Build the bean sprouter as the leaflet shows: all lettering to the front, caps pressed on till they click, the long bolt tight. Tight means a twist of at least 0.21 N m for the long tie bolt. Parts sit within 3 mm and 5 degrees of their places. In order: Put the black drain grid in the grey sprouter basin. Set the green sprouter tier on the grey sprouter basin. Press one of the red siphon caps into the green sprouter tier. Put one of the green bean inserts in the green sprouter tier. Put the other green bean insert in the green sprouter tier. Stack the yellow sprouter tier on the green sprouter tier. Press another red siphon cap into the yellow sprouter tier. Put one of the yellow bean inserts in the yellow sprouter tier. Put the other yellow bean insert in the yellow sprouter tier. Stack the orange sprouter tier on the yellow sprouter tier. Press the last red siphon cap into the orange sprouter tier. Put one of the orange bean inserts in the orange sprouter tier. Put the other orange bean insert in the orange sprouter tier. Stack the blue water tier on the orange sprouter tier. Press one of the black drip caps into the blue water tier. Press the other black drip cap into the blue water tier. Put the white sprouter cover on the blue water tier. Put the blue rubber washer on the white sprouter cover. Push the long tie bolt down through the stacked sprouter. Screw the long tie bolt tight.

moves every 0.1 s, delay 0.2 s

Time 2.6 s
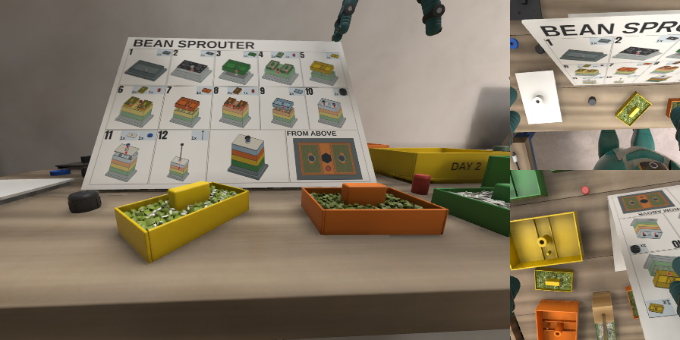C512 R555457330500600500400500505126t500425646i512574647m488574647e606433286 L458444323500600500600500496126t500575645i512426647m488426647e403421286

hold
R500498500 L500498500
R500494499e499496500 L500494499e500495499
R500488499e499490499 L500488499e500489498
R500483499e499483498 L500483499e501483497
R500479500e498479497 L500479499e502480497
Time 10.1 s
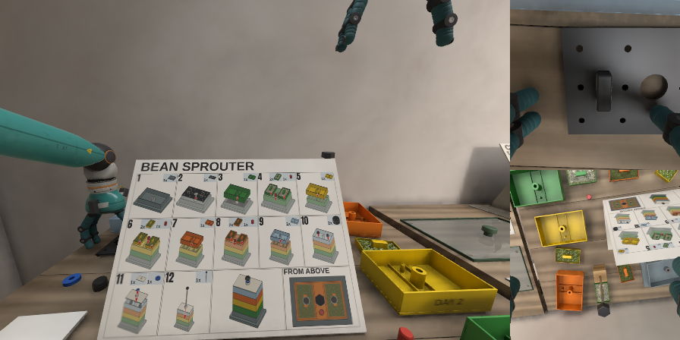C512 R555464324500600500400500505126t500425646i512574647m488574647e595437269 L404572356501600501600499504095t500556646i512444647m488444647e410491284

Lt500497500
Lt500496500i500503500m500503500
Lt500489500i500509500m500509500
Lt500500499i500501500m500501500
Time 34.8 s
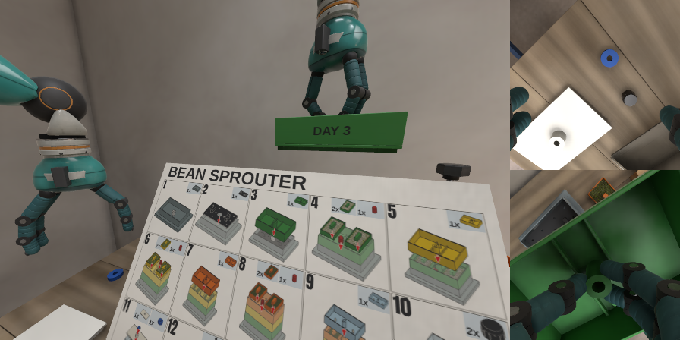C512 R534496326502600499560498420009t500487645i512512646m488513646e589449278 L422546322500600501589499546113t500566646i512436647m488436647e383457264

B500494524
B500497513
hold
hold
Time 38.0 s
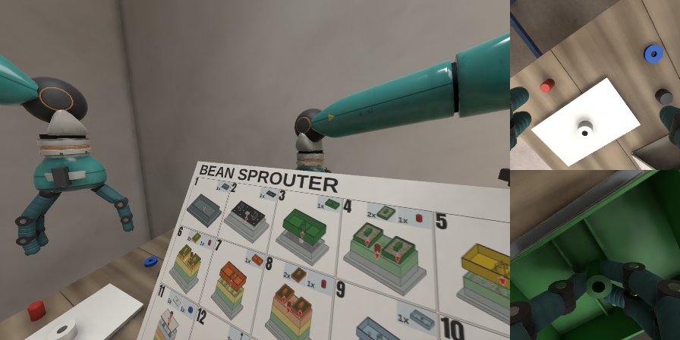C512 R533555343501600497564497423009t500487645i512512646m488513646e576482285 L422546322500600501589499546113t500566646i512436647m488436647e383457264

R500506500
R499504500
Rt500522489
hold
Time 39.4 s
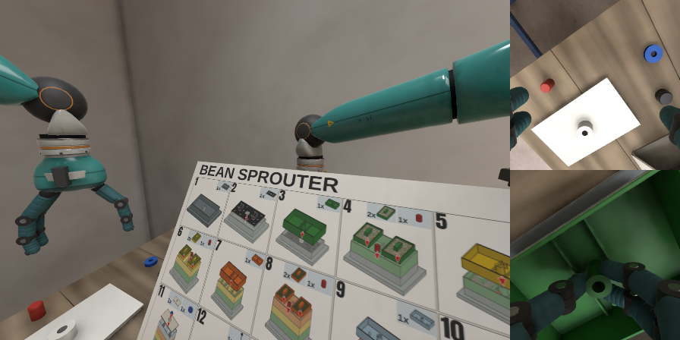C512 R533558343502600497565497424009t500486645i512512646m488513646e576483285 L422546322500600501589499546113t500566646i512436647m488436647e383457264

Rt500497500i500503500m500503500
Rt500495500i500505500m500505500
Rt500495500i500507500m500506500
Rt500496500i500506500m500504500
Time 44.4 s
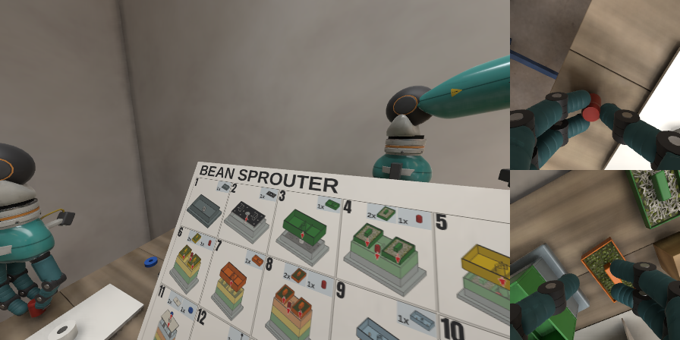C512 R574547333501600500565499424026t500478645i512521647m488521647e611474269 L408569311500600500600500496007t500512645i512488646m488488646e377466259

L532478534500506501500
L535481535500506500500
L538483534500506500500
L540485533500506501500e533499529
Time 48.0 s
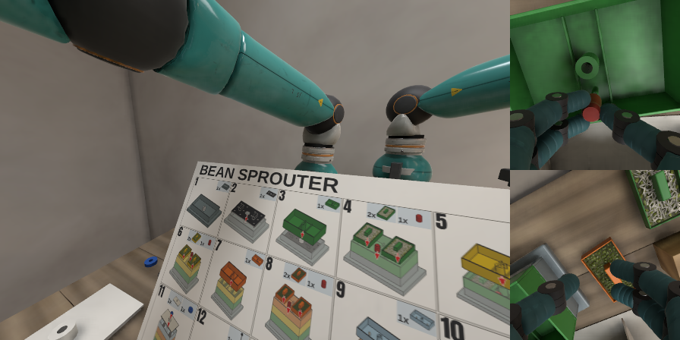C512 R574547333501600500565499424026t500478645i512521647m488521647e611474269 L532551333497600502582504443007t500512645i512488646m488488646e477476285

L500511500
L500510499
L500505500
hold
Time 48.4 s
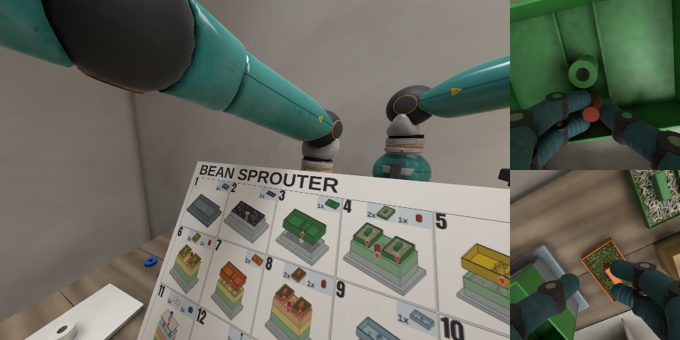C512 R574547333501600500565499424026t500478645i512521647m488521647e611474269 L532557333497600502581504442007t500512645i512488647m488488646e478481284

hold
L500502500t500490496i500509496m500509496
L500504500t500483491i500515493m500515493
L500505500t500478488i500519491m500519491
L500506500t500478488
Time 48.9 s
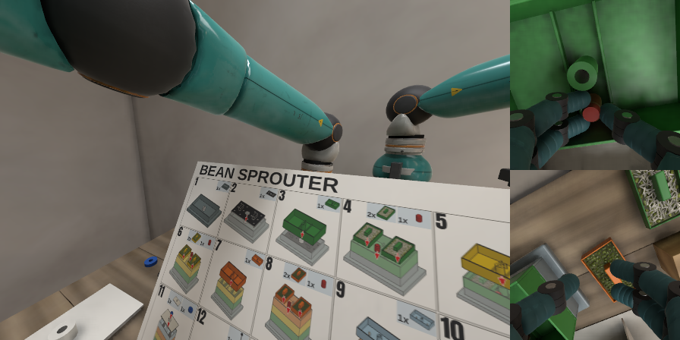C512 R574547333501600500565499424026t500478645i512521647m488521647e611474269 L532558333497600503581504442007t500512645i512488646m488488646e479482283

L500507500m500517492
L500508500
hold
hold
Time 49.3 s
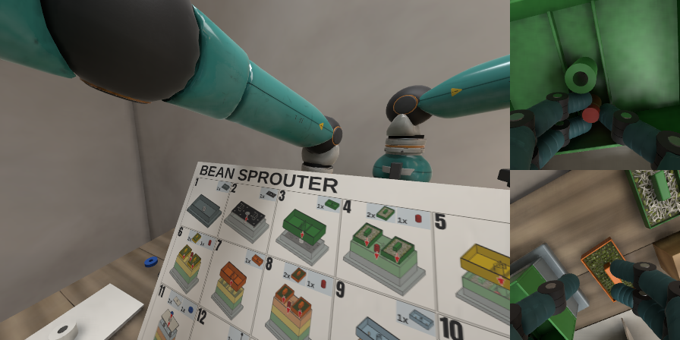C512 R574547333501600500565499424026t500478645i512521647m488521647e611474269 L532559333497600503581504442004t500511644i512489646m488490645e480483283

L499503500
L499499500
L499499501
L499499501
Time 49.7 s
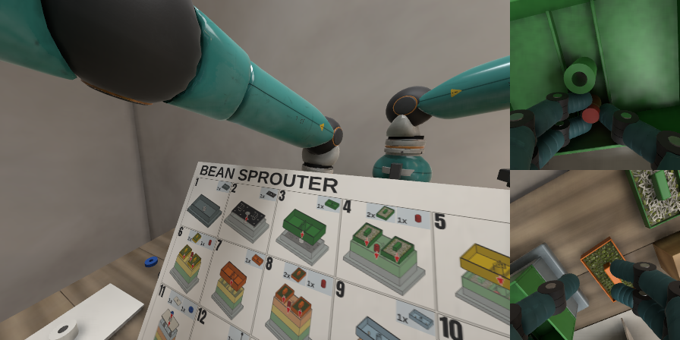C512 R574547333501600500565499424026t500478645i512521647m488521647e611475270 L532559333497600503581504442004t500511644i512489645m488490645e480483283

hold
hold
Lt500483492i500514494m500512495
Lt500494498i500505499m500504499
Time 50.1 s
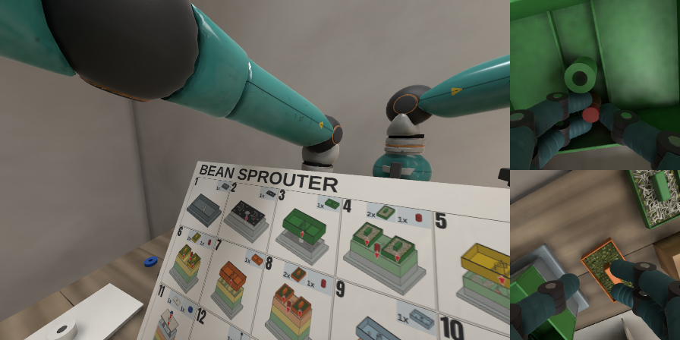C512 R574547333501600500565499424026t500478645i512521647m488521647e611474269 L532559333497600503581504442004t500511644i512489646m488490645e479483283

Lt500501500i500499500m500499500
Lt500502500i500498500m500498500
Lt500502499i500497499m500497499
Lt500502499
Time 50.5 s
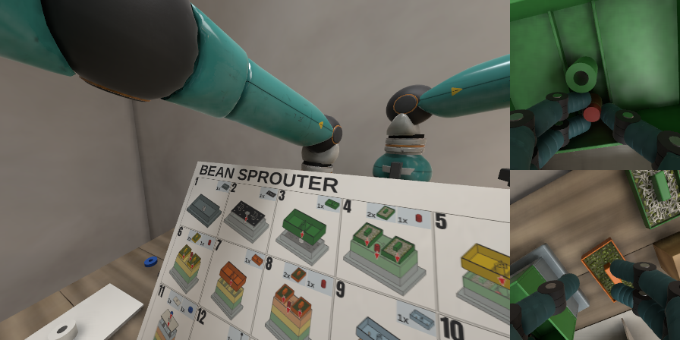C512 R574547333501600500565499424026t500478645i512521647m488521647e611474269 L532559333497600503581504442007t500513645i512488646m488489646e479483283

Li500497500m500498500
Li500498500
Li500499500
hold
hold
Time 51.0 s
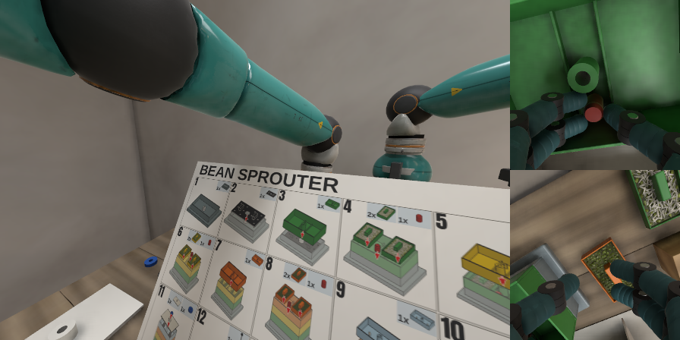C512 R574547333501600500565499424026t500478645i512521647m488521647e611474269 L532559333497600503581504442013t500516644i512485645m488486646e479483283

R502500500500505500500t500498500i500503500m500502500 L501489499
R504500499500510500500 L500478499t500499500
R507500498500515500500t500498500i500502500 L499468500t500500501m500499500
R507501498500517500500 L499464499t500501501i500499501m500498501
R508501499500519500500 L497456499t500502501
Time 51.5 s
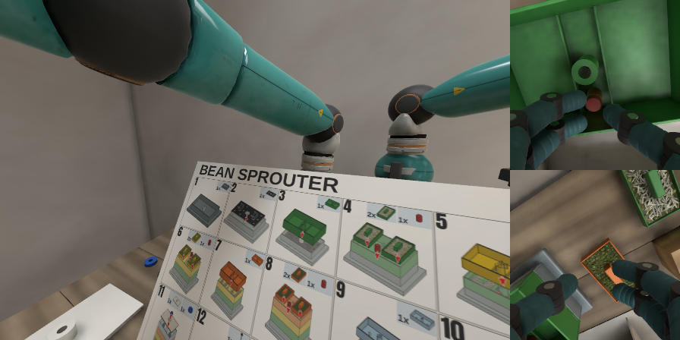C512 R575547332501600500557499418029t500476645i512523647m488523647e612474269 L532552333497600503581504442013t500515644i512485645m488486646e477479284

R508501499500519500500 L495452497i500499501m500498501
R508501498500519500500 L492449495499500499500t500502500i500499500
R508501498500519500500 L488450493
R508501498500519500500 L484451491t500501500m500499500
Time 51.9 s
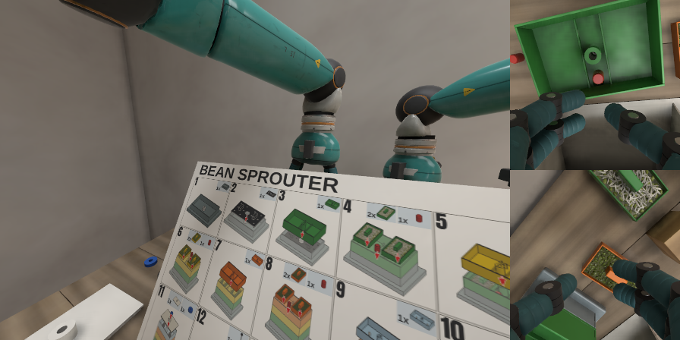C512 R579547332500600500532500405030t500476645i512523647m488523647e613474267 L530533332497600503581504442016t500517645i512484646m488484647e472467286

R508502499500519500500 L480454489
R508502499500519500500 L474458486499500499500e464466499
R508502498500519500500 L468463482e458469498
R508502498500519500500 L462470479e453474496
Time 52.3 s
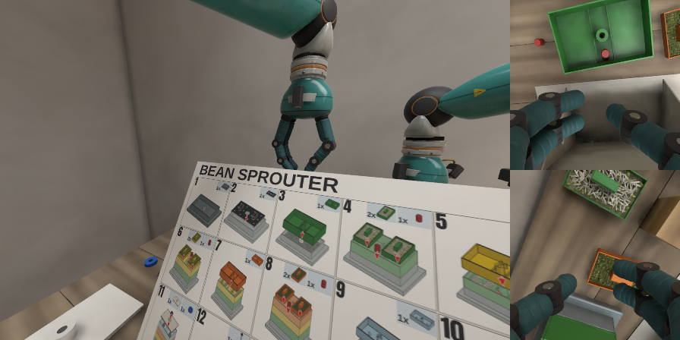C512 R582548331500600500507500400030t500476645i512523647m488523647e615474266 L524515328498600502581503442018t500518645i512483646m488483647e461453288

R507502498500519500500 L458478477
R507502499500519500500 L456486476
R508502499500519500500 L455491475498500500500
R509502499500519500500e503496497 L454495475498500499500
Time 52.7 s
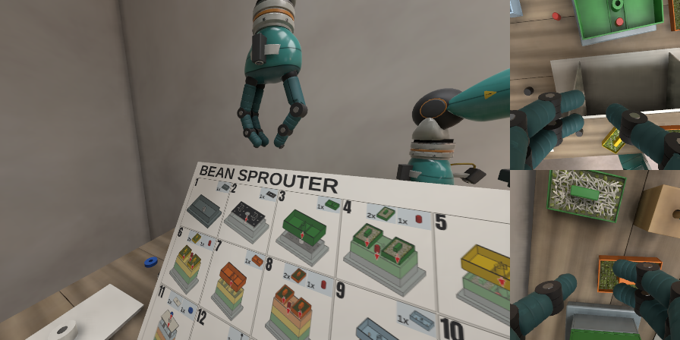C512 R585549330500600500475500403030t500476645i512523647m488523647e616474264 L506501318499600502581502442018t500518645i512483646m488483647e441441286

R508502498500519500500 L454498475
R507502498500519500500 L456500476
R507502499500519500500 L459500477e458496480
R508502499500519500500 L467501482e467497482
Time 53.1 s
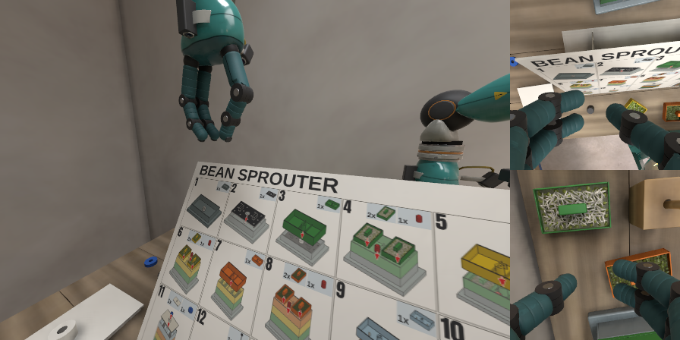C512 R589550330500600500449500414030t500476645i512523647m488523647e618473263 L486499307500600501582501442018t500518645i512483646m488483647e419438280

R508502498500519500500 L477500487499500500500e478499487
R508503499500519500500 L488500493
R508504499500518500500 L496501498
R508503499500518499500
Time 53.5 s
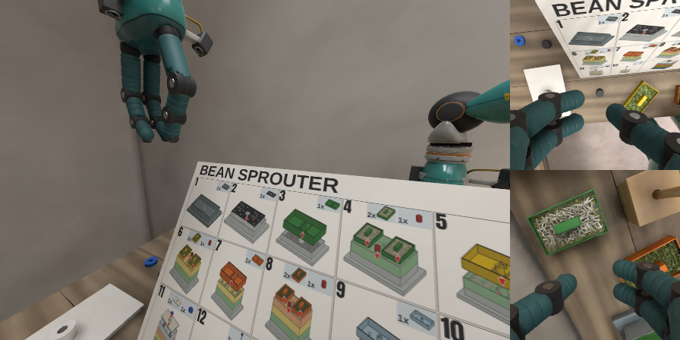C512 R592551329500600500426500432030t500476645i512523647m488523647e619473262 L474499300501600501582500442018t500518645i512483646m488483647e404436273

R508503498500519499500
R508503498500519500500
R508503499500519500500
R507503499500519500500
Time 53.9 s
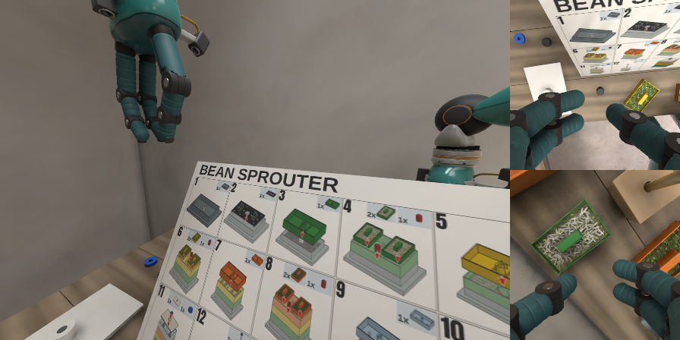C512 R595552329500600500410500455030t500476645i512523647m488523647e620474261 L473499300500600500582500442018t500518645i512483646m488483647e403437272

R507503499500519500500
R507504498500519500500
R507504498500519500500
R507504498500519500500
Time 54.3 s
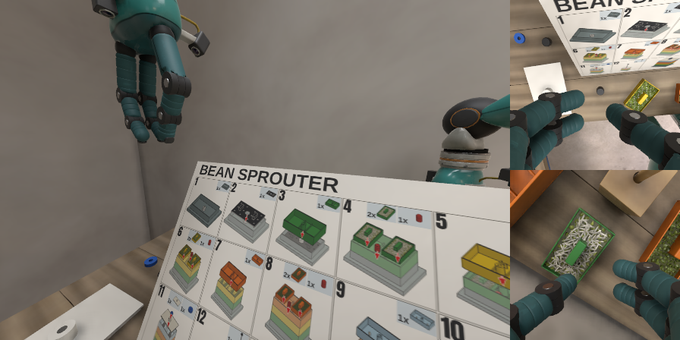C512 R599553328500600500402500483030t500476645i512523647m488523647e621474260 L473499300500600500582500442018t500518645i512483646m488483647e403437272

R507504499500519500500
R506505499500519500500
R506506499500519500500
R505506499500518500500
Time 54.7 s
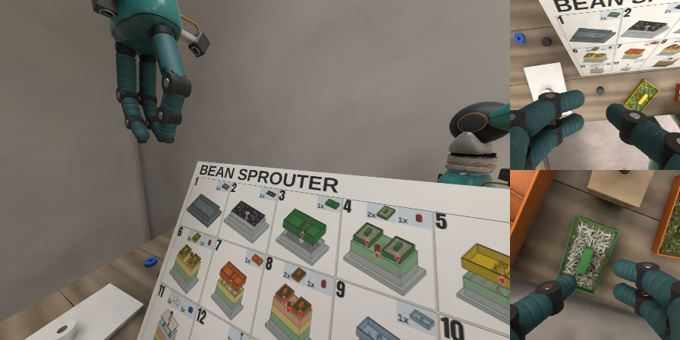C512 R602555327500600500401500511030t500476645i512523647m488523647e622475259 L473499300500600500582500442018t500518645i512483646m488483647e403437272

R504506499500517500500
R503505499500515500500
R502504500500511500500
R501503500500506500500
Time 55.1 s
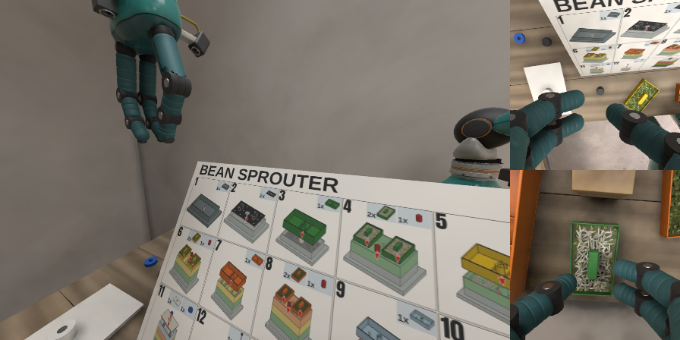C512 R604558327500600500407500537030t500476645i512523647m488523647e622476258 L473499300500600500582500442018t500518645i512483646m488483647e403437272

hold
R500500500
hold
R500500500
R500506500
R500511500
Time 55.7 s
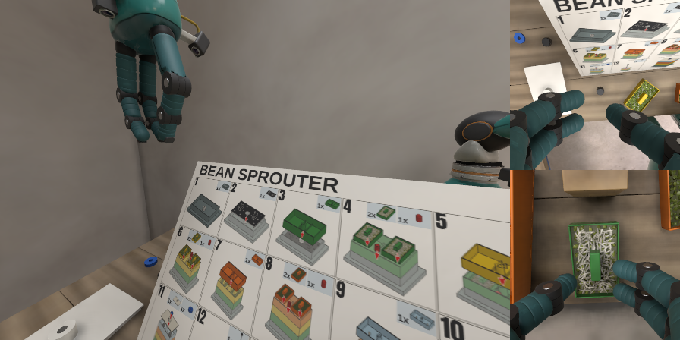C512 R604559327500600500410500544030t500476645i512523647m488523647e622476258 L473499300500600500582500442018t500518645i512483646m488483647e403437272

R500514500501500500500
R500514500t500504500i500496500m500495500
R500515500t500505500i500495500m500494500
R500515500t500505500i500495500m500494500
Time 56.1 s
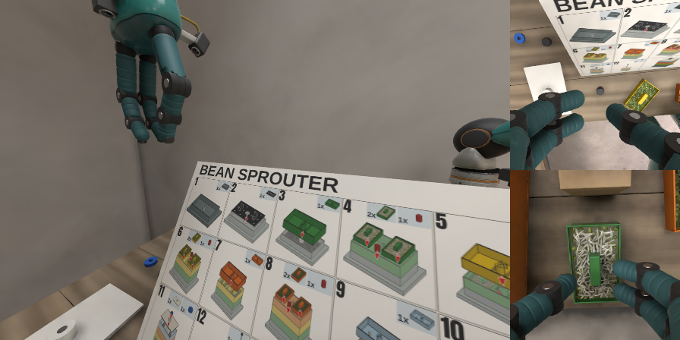C512 R604562327500600500410500544030t500476645i512523647m488523647e622478258 L473499300500600500582500442018t500518645i512483646m488483647e403437272

R500514500t500505500i500495500m500494500
R500512500t500505500i500495500m500494500
R500507500t500505500i500495500m500494500
Rt500505500i500495500m500495500
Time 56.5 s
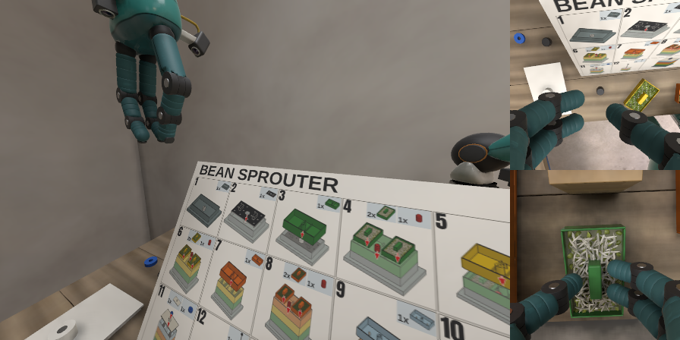C512 R604569327500600501410500544019t500481645i512518647m488517647e621481259 L473499300500600500582500442018t500518645i512483646m488483647e403437272

Rt500502500i500498500m500498499
Rt500505498i500497499m500495498
Rt500510495i500493497m500491496
Rt500513494i500490496m500489495
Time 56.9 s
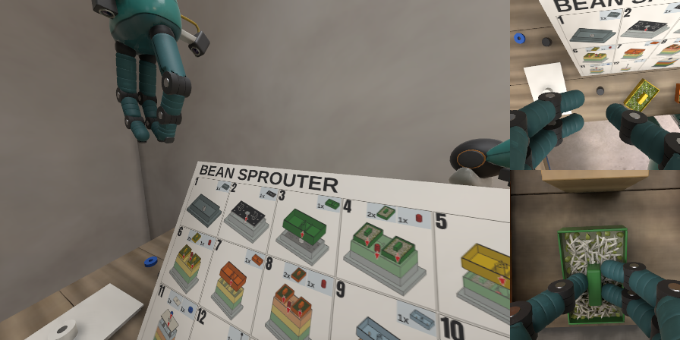C512 R604570327500600501410500544010t500486646i512513647m488512647e621482259 L473499300500600500582500442018t500518645i512483646m488483647e403437272

hold
Rt500512495i500490496m500489496
hold
hold
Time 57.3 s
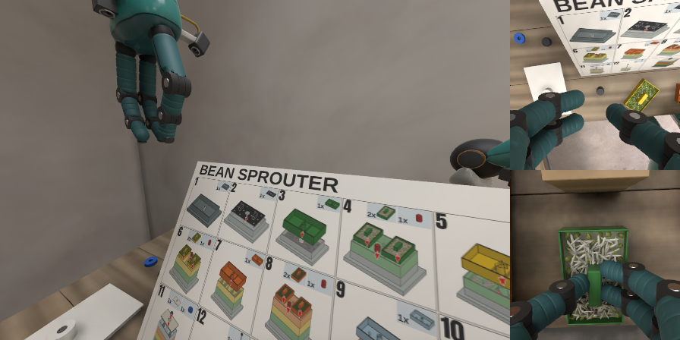C512 R604571327500600501410500544007t500487645i512512646m488511646e621482259 L473499300500600500582500442018t500518645i512483646m488483647e403437272

R500491500500495500500e500492500
R500482500500489500500
R499476501500485500500
R498478500499482500500 L500501500
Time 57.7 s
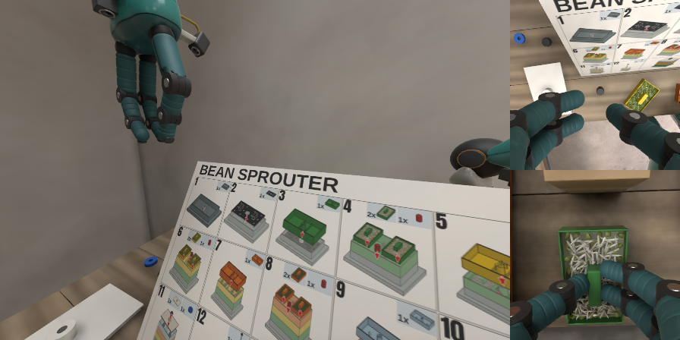C512 R604570327500600501409500542007t500487645i512512646m488511647e621481259 L473499300500600500582500442018t500518645i512483646m488483647e403437272

R498477501500481500500
R499477500500481500500
R498477500500481500500
R498477500500481500500
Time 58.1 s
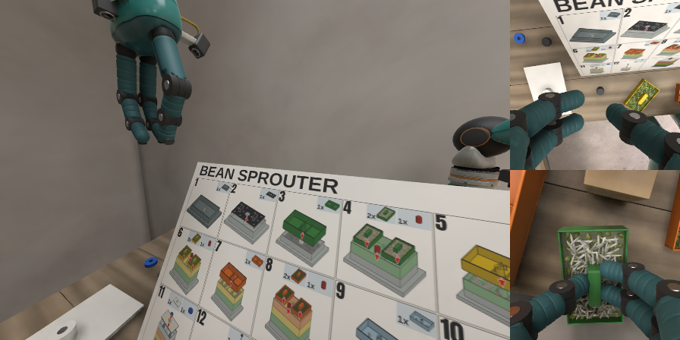C512 R603560327500600501402500518007t500487645i512512646m488511647e622477258 L473499300500600500582500442018t500518645i512483646m488483647e403437272

R498477500500481500500
R497478501499481500500
R496478501499481500500
R496477501500481500500
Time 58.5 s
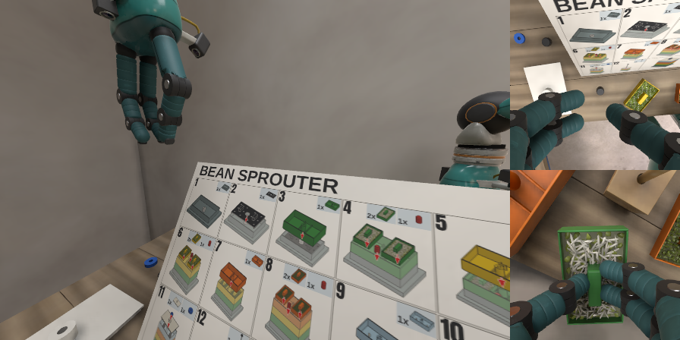C512 R603550327500600501401500489007t500487645i512512646m488511647e623472257 L474499300500600500582500442018t500518645i512483646m488483647e403437272

R495478500500481500500
R495478500500482500500
R494478500500482500500
R493478501500481500500
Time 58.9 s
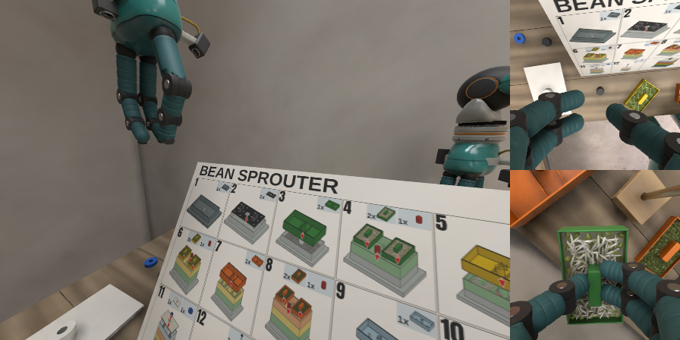C512 R601540327500600500408500462007t500487645i512512646m488511647e623469257 L474499300500600500582500442018t500518645i512483646m488483647e403437272

R492479502500481500500
R491479501499481500500
R489480501499481500500
R488481502500481500500
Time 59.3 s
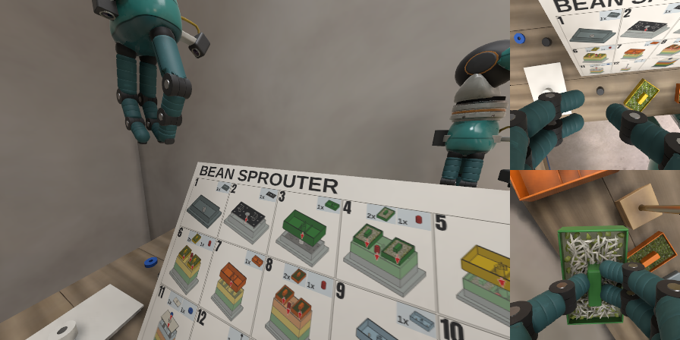C512 R598532328500600500420500440007t500487645i512512646m488511647e622465257 L474499300500600500582500442018t500518645i512483646m488483647e403437272

R486482502500481500500
R484484502500481500500
R481488502500481501500
R479491502500481501500
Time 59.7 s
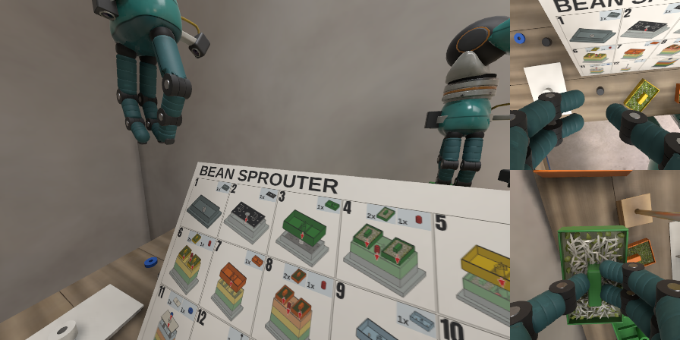C512 R593523328500600500443500418007t500487645i512512646m488511647e620463259 L473499300500600500582500442018t500518645i512483646m488483647e403437272

R479494502500481500500e491495509
R478497503500482500500
R477501503500482500500
R478503502500481500500
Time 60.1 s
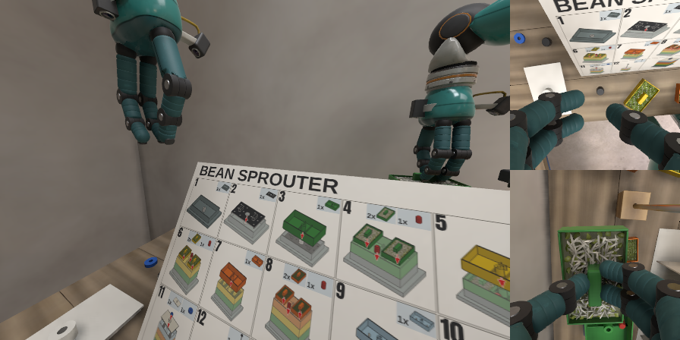C512 R584519329499600499468499405007t500487645i512512646m488511647e617461262 L474499300500600500582500442018t500518645i512483646m488483647e403437272

R479505502500481500500
R479507502500481500500
R479508503500481500500
R479508503500481500500
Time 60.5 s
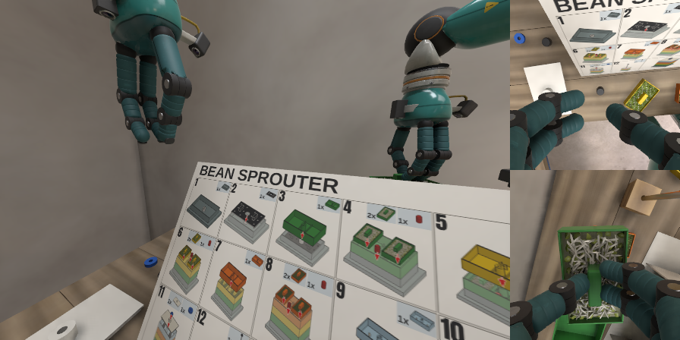C512 R575520330500600499496499400007t500487645i512512646m488511647e613462266 L474499300500600500582500442018t500518645i512483646m488483647e403437272

R479509502500481500500
R479510502500481500500
R480510502500481500500
R481510502500481500500
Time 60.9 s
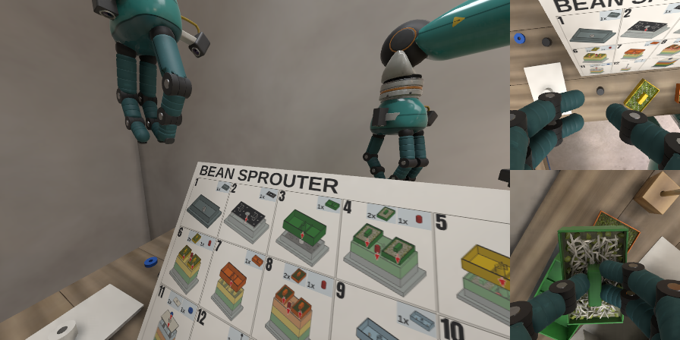C512 R566523331500600499525499403007t500487645i512512646m488511647e608464270 L473499300500600500582500442018t500518645i512483646m488483647e403437272

R480511502500481500500
R480511502500482500500
R480511502500482500500
R480510502500481501500
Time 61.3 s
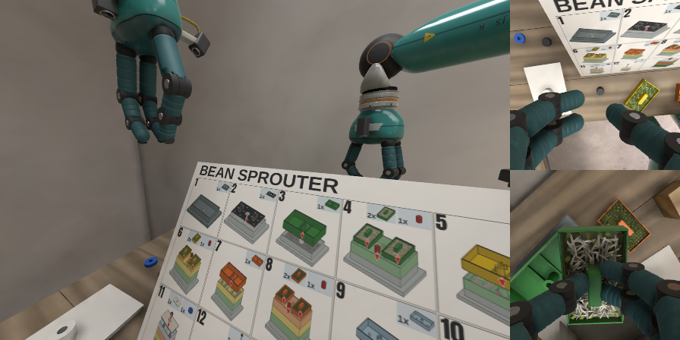C512 R557528332501600499551499414007t500487645i512512646m488511647e603467274 L474499300500600500582500442018t500518645i512483646m488483647e403437272

R480510502500481501500
R480510502500481500500
R480509502500481500500
R479508503500481500500
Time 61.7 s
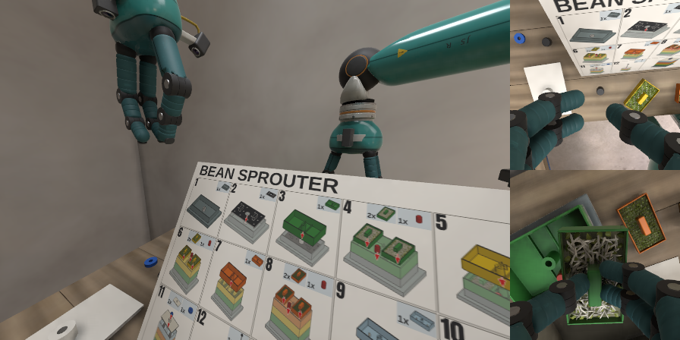C512 R548532333500600499573499432007t500487645i512512646m488511647e598470278 L474499300500600500582500442018t500518645i512483646m488483647e403437272

R479508503501481500500
R479507502501481500500
R479506502500482500500
R479504502500483500500
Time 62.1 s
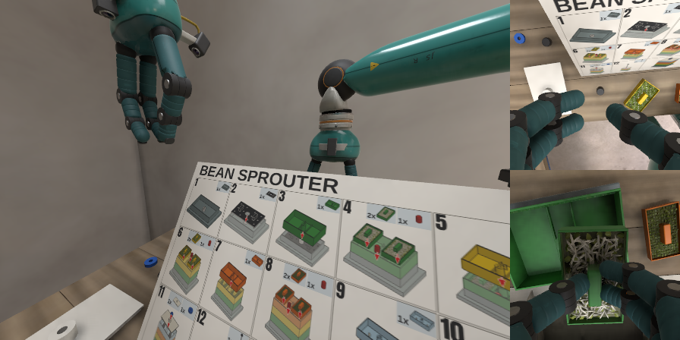C512 R539536334501600499589499455007t500487645i512512646m488511647e591472281 L474499300500600500582500442018t500518645i512483646m488483647e403437272

R482502502500485500500
R487501502500488500500
R493501501
hold
